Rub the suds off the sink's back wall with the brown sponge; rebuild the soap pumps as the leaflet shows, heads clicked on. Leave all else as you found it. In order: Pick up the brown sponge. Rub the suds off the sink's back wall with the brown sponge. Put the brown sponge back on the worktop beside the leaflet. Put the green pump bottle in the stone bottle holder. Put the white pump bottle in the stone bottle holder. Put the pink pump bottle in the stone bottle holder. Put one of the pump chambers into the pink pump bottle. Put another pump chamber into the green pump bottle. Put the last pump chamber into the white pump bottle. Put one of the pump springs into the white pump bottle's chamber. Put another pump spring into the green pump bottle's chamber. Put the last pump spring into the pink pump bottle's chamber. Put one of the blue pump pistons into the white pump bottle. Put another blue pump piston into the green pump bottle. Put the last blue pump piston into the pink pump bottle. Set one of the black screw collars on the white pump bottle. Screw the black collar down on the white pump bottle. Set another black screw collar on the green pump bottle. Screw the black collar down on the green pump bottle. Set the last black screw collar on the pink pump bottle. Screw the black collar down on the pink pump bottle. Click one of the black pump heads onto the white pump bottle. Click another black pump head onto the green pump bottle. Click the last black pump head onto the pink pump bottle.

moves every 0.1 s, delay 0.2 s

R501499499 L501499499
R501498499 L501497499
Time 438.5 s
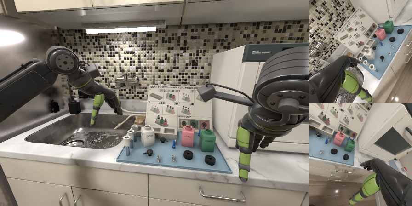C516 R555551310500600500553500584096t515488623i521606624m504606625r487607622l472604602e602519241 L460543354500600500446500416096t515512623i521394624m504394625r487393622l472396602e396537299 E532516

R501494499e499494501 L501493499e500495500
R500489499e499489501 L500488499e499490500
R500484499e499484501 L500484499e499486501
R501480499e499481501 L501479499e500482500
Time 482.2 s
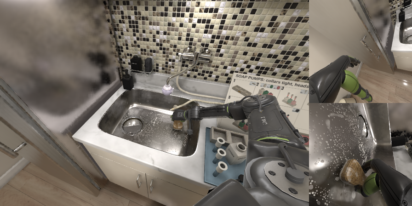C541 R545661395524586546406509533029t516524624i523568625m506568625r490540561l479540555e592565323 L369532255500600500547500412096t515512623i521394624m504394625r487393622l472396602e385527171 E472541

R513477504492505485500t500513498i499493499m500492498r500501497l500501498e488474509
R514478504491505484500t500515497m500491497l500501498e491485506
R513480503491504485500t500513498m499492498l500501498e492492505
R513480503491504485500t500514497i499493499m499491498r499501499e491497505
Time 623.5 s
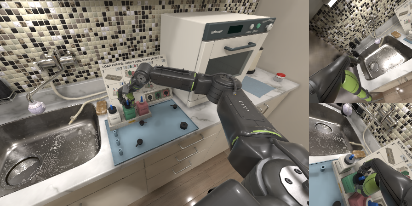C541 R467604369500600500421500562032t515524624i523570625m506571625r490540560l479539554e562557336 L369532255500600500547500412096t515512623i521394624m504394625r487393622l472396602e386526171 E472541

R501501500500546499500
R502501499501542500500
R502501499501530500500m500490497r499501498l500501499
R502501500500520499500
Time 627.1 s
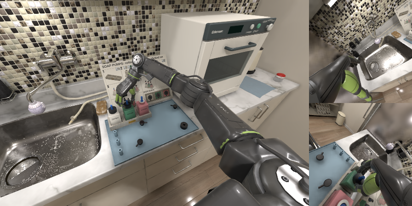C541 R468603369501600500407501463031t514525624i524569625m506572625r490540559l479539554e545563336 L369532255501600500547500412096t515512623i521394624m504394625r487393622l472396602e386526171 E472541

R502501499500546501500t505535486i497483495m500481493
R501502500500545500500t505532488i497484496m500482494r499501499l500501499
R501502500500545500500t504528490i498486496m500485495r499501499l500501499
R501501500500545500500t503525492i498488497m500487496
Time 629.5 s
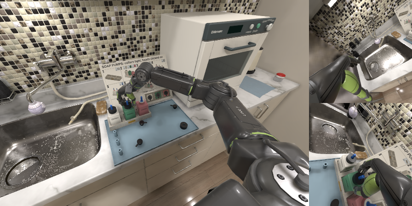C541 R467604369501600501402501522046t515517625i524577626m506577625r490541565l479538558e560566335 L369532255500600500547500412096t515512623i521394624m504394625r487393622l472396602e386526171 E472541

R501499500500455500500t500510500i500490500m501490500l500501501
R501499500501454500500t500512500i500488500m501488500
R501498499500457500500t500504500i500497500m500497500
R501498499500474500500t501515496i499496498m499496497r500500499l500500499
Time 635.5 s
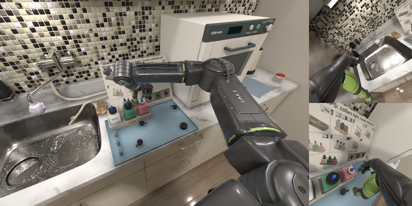C541 R495594364499600501536499593052t515514624i524580625m506580625r490540566l478539559e560543336 L369532255500600500547500412096t515512623i521394624m504394625r487393622l472396602e386526171 E472541

R554498488500478500500
R555500488500477500500
R556500489499477500500
R555500490499477500500
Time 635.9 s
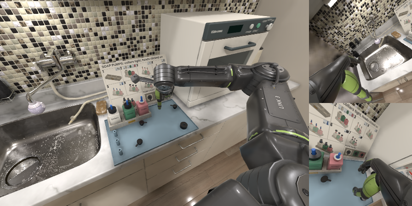C541 R516593360499600501506499600052t515514624i524580625m506580625r490540566l478539559e592546324 L369532255500600500547500412096t515512623i521394624m504394625r487393622l472396602e386526171 E472541

R554504490500477500500
R548514490500476500500
R533531493500476500500
R518545496500477500500
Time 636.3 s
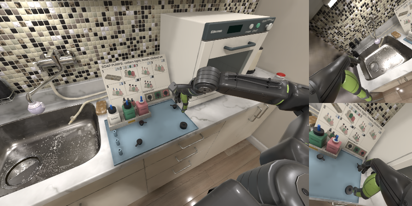C541 R538597355499600500470500595052t515514624i524580625m506580625r490540566l478539559e616552299 L369532255500600500547500412096t515512623i521394624m504394625r487393622l472396602e385526171 E472541

R508551499501479499500
R502548501501483500500
R500535501500488500500
R500521500500493500500
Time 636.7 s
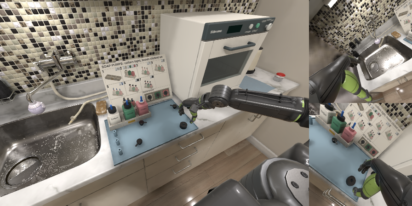C541 R543618355500600500442500581052t515514624i524580625m506580625r490540566l478539559e620553293 L369532255500600500547500412096t515512623i521394624m504394625r487393622l472396602e385526171 E472541

R500509499500497500500
hold
hold
hold
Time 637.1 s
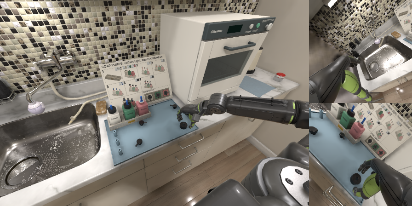C541 R543623354500600500437500577052t515514624i524580625m506580625r490540566l478539559e619553294 L369532255500600500547500412096t515512623i521394624m504394625r487393622l472396602e385526171 E472541

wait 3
R499500500
hold
R499499500
hold
R500499500
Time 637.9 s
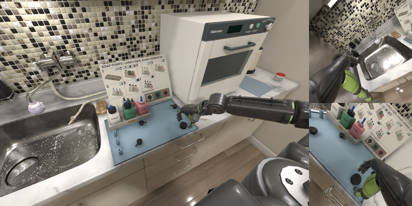C541 R543623355500600500437500577052t515514624i524580625m506580625r490540566l478539559e619553294 L369532255500600500547500412096t515512623i521394624m504394625r487393622l472396602e385526171 E472541

hold
R500504501
R499510503t500502500i500498500m500497500
R499513503t500512500i500488500m500488500
R500513501i500488500m500488500
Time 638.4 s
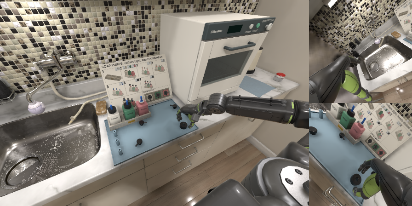C541 R542626355500600500437500578051t515514624i524580625m506580625r490540566l478539559e618553296 L369532255500600500547500412096t515512623i521394624m504394625r487393622l472396602e385526171 E472541

R500509500t500502500i500499500m500499500
Rt500505499i499499499m500498499r500500499l501500499
Rt501513498i499496499m500495498r500500497l501500497
Rt501517496i499492498m500492497
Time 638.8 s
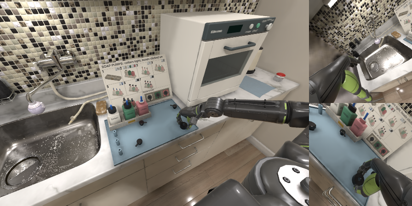C541 R542630356500600500437500577037t515521624i524572625m506573625r490540566l479539559e617554297 L369532255500600500547500412096t515512623i521394624m504394625r487393622l472396602e385526171 E472541

Rt501515497r500500497
Rt501516496i499491498m500491497r500500497l500500498
R497495501500497500500l501500498
R493488503500494500500r500500497l501501498
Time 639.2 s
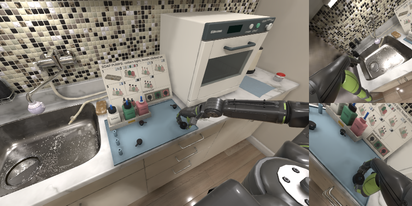C541 R542630356500600500437500577033t516524624i523571625m506572625r490540562l479539556e617554297 L369532255500600500547500412096t515512623i521394624m504394625r487393622l472396602e385526171 E472541

R485477506500488500500l500501498
R477468509500482500500r500501497l500500498
R471463512500478500500i500492499m499491498l500500498
R468462513500475500500e482495527
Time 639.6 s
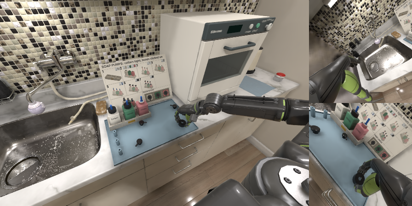C541 R536620358500600500424500565032t516524624i523570625m507571625r490540559l479540553e615554301 L369532255500600500547500412096t515512623i521394624m504394625r487393622l472396602e385526171 E472541

R464464514500472500500r500501498l500501499e474491532 Le499500501
R462467515500470500500
R461469515500469500500
R459471515500468501500r499501499l500501499
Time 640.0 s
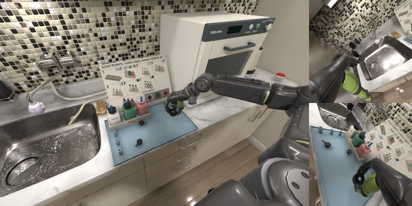C541 R523607364501600500406501534032t516524624i524570625m506571625r490541557l479541552e604551315 L369532255500600500547500412096t515512623i521394624m504394625r487393622l472396602e385526171 E472541

R458473516501468501500
R457477516501469500500
R456483516500471500500e432494528
R455490517500475500500e426495522
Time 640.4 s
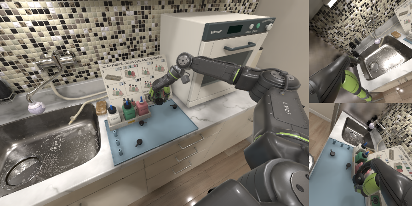C541 R502594372500600500402500480032t516524624i524570625m506571625r490542556l478542551e581549330 L369532255500600500547500412096t515512623i521394624m504394625r487393622l472396602e385526171 E472541

R464496513501482500500e437498514
R476499508501489500500e457501505
R490500505501495500500e477500501
hold
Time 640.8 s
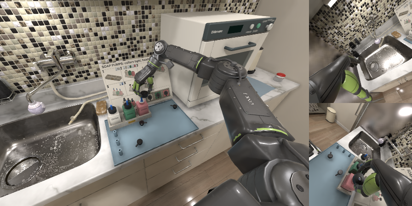C541 R487591377500600499411500453032t516524624i524570625m506571625r490542556l478542551e555547336 L369532255500600500547500412096t515512623i521394624m504394625r487393622l472396602e386526171 E472541

hold
hold
hold
hold
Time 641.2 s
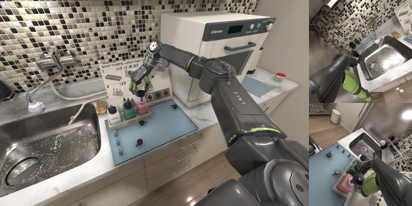C541 R485591378500600500413500451032t516524624i524570625m506571625r490542556l478542551e553547337 L369532255500600500547500412096t515512623i521394624m504394625r487393622l472396602e385527171 E472541

hold
R501499499
hold
hold
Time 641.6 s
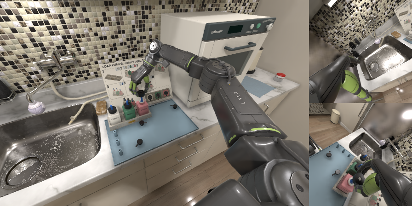C541 R485591378500600500413500451032t516524624i524570625m506571625r490542556l478542551e553547337 L369532255500600500547500412096t515512623i521394624m504394625r487393622l472396602e386526171 E472541

hold
R502499499
hold
R502499499
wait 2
R502503499499500500500
R502509499498500500500
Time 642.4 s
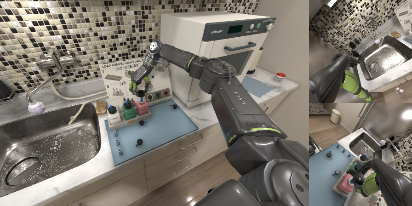C541 R485592378500600500413500451032t516524624i524570625m506571625r490542556l478542551e553547337 L369532255500600500547500412096t515512623i521394624m504394625r487393622l472396602e386526171 E472541

R502515499
R501518499
R501517499
R501514499
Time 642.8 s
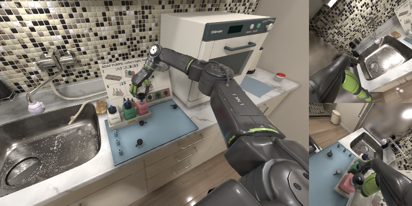C541 R485598377500600498413499451032t516524624i524570625m506571625r490542556l478542551e553551337 L369532255500600500547500412096t515512623i521394624m504394625r487393622l472396602e386526171 E472541

R502511499
R502508499
hold
hold
